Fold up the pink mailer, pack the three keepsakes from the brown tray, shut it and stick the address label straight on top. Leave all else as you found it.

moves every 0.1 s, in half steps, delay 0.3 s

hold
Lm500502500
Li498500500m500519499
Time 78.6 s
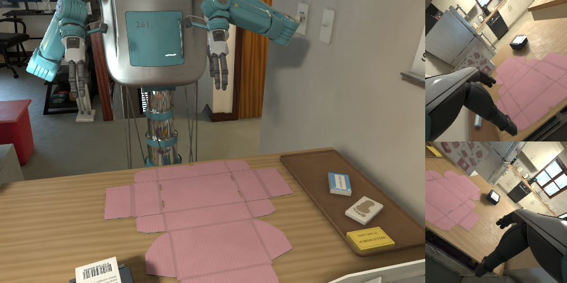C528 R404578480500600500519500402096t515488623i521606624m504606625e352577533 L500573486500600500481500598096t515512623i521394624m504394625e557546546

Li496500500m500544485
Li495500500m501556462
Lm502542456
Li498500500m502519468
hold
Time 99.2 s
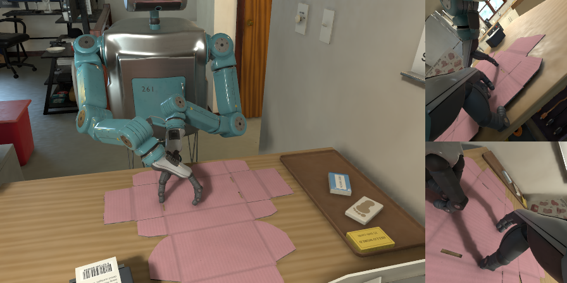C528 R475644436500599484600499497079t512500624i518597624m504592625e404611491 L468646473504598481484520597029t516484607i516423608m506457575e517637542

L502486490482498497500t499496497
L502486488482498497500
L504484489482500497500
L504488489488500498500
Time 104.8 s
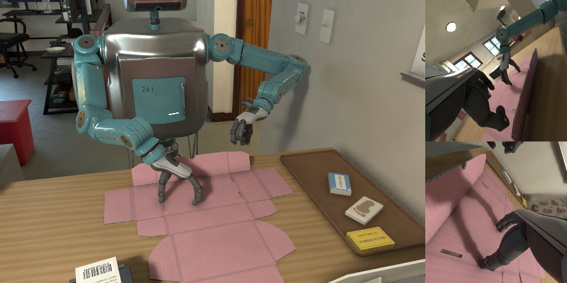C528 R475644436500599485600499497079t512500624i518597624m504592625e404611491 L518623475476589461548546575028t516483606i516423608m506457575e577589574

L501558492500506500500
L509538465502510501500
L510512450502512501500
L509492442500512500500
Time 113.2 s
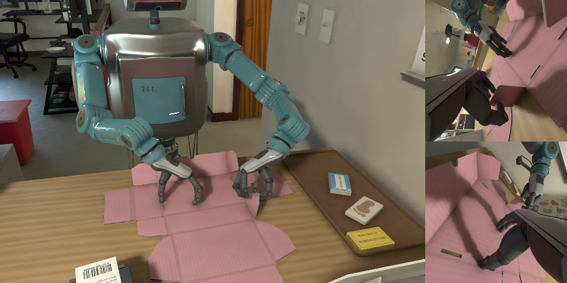C528 R475644436501599485600499497079t512500624i518597624m504592625e404611491 L526635424499588453595516528014t517475607i518435608m506457575e550596520

Li501505500
Lt500496500i500505500
Lt500496500i500505500
Lt500496500i501505500
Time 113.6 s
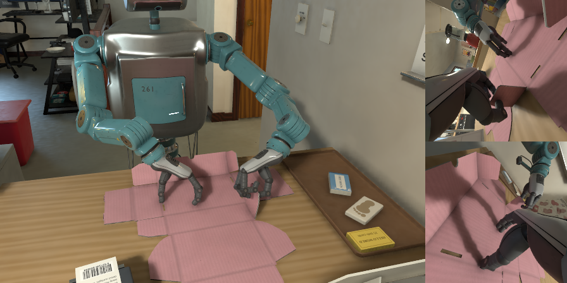C528 R475644436501599485600499497079t512500624i518597624m504592625e404611491 L526635424499588453595516528006t518470607i519441608m506457575e550596520

Lt500496500i501504500
Lt500496500
Lt500496500
Lt500496497i500504497m500500499
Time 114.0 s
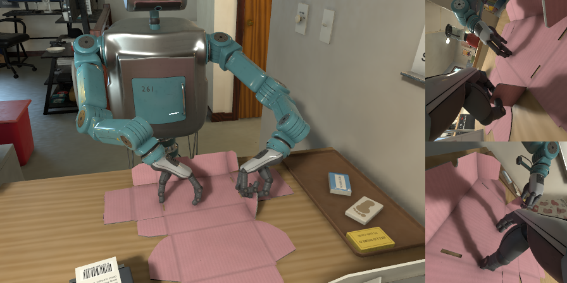C528 R475644436501599485600499497079t512500624i518597624m504592625e404611491 L526635424499588453595516528000t518466607i519447608m506457575e550596520

Lt501490493i502510493m500500497
Lt502485489i503515488
Lt502484490m500500497
L500502500t502487492i503513491m500500497
L494494511498500499500t501491495i502509494m500500497
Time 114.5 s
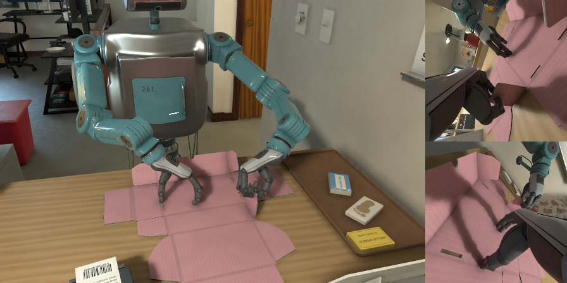C528 R475644436501599485600499497079t512500624i518597624m504592625e404611491 L526635424499588453595516528000t518463606i519449607m506456574e550596520

L488486525496500499500i502509495m500500497
L487486536496500499500t501489494i502511493m500500497
L487488540496500499500t502487492i503513491m500500497
L486494542496502500500t502485491i503514489m500500497
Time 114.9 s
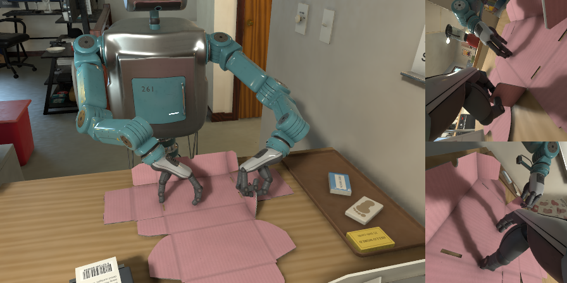C528 R475644436501599485600499497079t512500624i518597624m504592625e404611491 L525634425499588453595516528000t518463606i519449607m506456570e551596521

L486498544496502500500t503483489i504516487m500500497
L485508546t504482488i504517485m500500497
L486514544497500501500t504481487i504518484m500499498
L488524543498502499500t505481488
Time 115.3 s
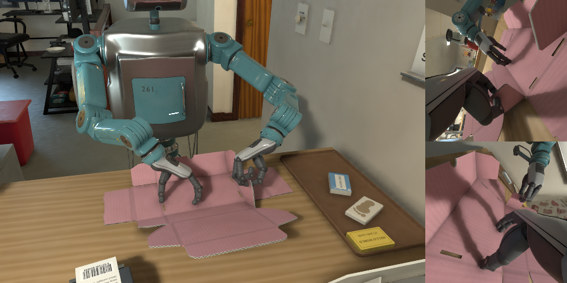C528 R475644436501599485600499497079t511500624i519596624m504592625e404611491 L523631433500586449595516527000t517463606i519450608m506456566e558598530

L490530539498502499500m500499499
L490536532498502499500e516506532
L490538526
L494540515500500500500
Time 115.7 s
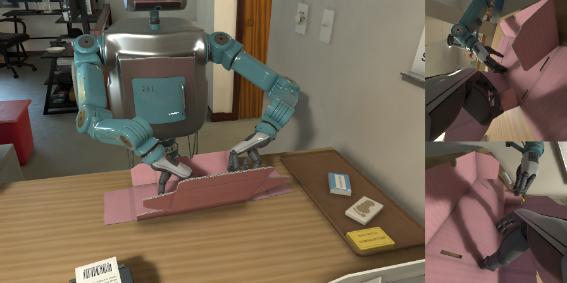C528 R475644436501599485600499497079t511500624i519596624m504592625e404611491 L520632442501584446595516527000t516463606i519449609m506455563e564600539

L499538504
L503532497t505482490
hold
hold
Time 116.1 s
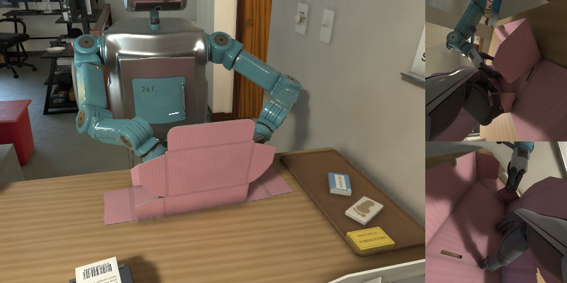C528 R475644436501599485600499497079t511500624i519597624m504592625e404611491 L518636448501582443595517526000t516462605i519449609m506455563e566601545

hold
R492496499t504509501i502491502m500496501 Lt504483492
R492452499t505523500i502482502m500492500
R495412496502502505500t504536496i501473500m500487499 Li505520483
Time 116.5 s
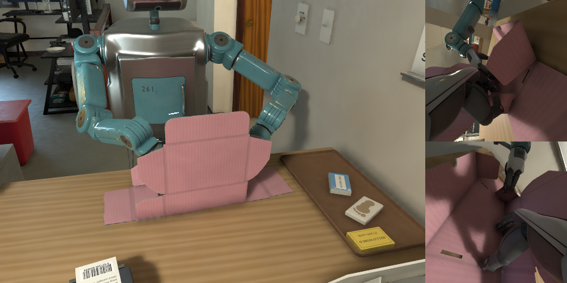C528 R475644436501599485600499497079t511500624i519597624m504592625e404611491 L518637449501582443595517526000t517462604i519449608m506455563e566601545

R492402499500504500500t503536493i500475498m500486498
R481430495498510493500t500494500i501502500m500499501 L500510500
R481470495t499484502i501506500m500498501
R493496497501504496500i501507500m500499501
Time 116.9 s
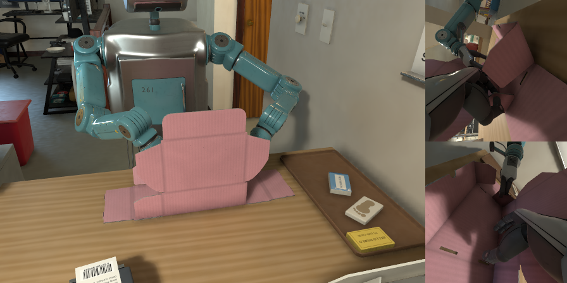C528 R474634436498599486600502496046t516521625i520580626m504584625e404608488 L518638447501583444595517526000t517462605i519449609m506455563e566602545

hold
hold
hold
R500500500 L500500500500500500500
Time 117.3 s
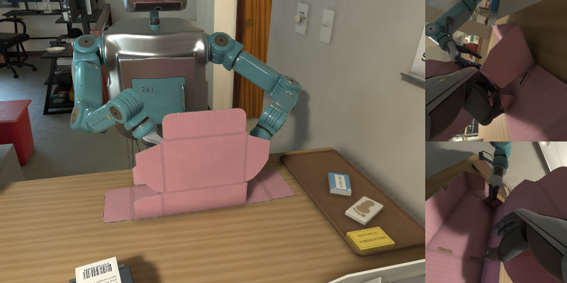C528 R471625435501599486600498492044t516519624i521577625m504579625e401606487 L518638448501583444595517526000t516462605i519449609m507455563e566602545

hold
hold
hold
hold
R493496497500504496500 L501510503i506520481
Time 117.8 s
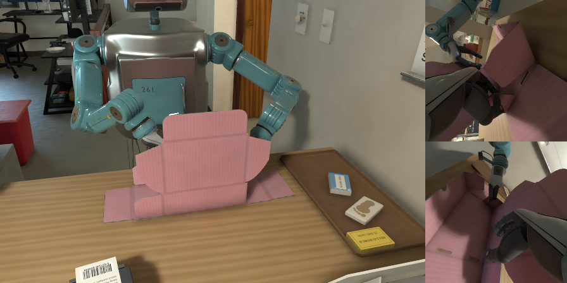C528 R471625435501599486600498491044t515517624i521576625m504577625e401606487 L518638447501583444595517526000t516462605i519449609m507455563e566601545

R483492494498508493500e473508498 L503514503503500499500
R466494489499516487500e448518502
R454496487497524480500e430530510 L502512501
R447498486497528475500e423536518 L502512501502500501500
R447500488497526475500e431538525
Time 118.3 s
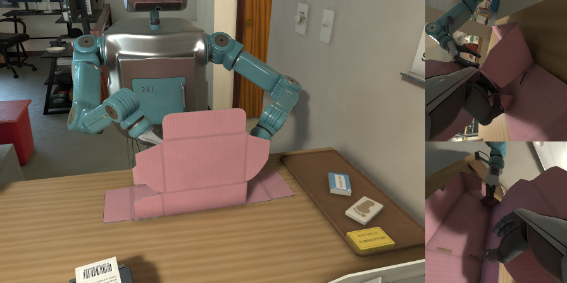C528 R469623434504599485599494487044t515517624i521576625m504577625e399607487 L519638448501583444595516526000t516462605i519449609m507455563e566602545

R447500488497526473500
R449498487497528475500
R447498486498528476500
R447500486498528476500
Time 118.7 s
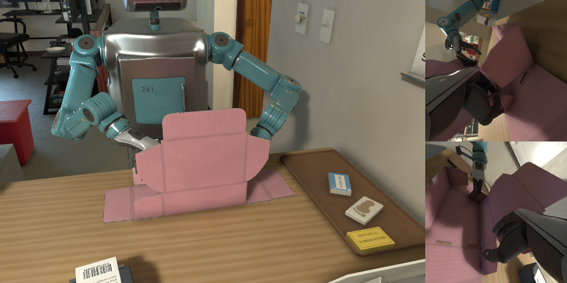C528 R458622432518596480592476469044t515517624i521576625m504577625e384614490 L519638448501583444595517526000t516462605i519449609m507455563e566601545

R447500486497528475500
R454502485496526477500 Lt505484492
R474514467497520484500
R496526449498512489500
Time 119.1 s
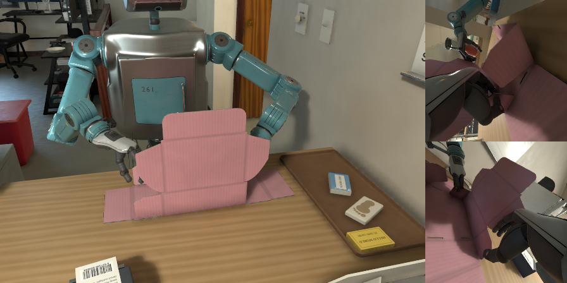C528 R447622429531591474577459451044t515517624i521576625m504577625e374622498 L519638448501583444595517526000t516462605i519449609m507455563e566601545

R515540450500506496500
R523552462
R525556486
R520552510
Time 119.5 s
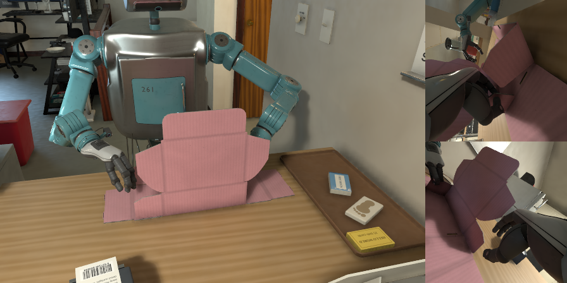C528 R443625421538587468565450443044t515517624i521576625m504577625e373626503 L519638448501583444595517526000t516462605i519449609m507455563e566601545

R513536535
R506516552 Li505520480
R509504561
R520502561i500500501
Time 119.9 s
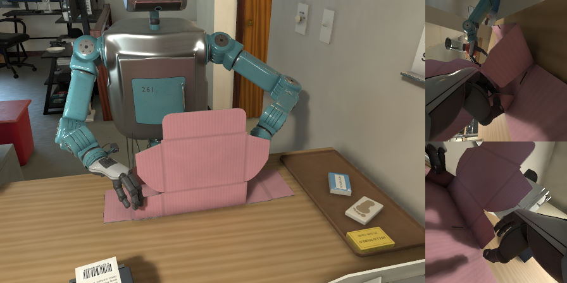C528 R448636420537587468565451443044t515517624i521576625m504577625e377628504 L519638448501583444595517526000t516462605i519449609m507455563e566601545

R535502554
R545502545500500500500
R554500531500506500500e535512515
R562500522500514500500e537506503
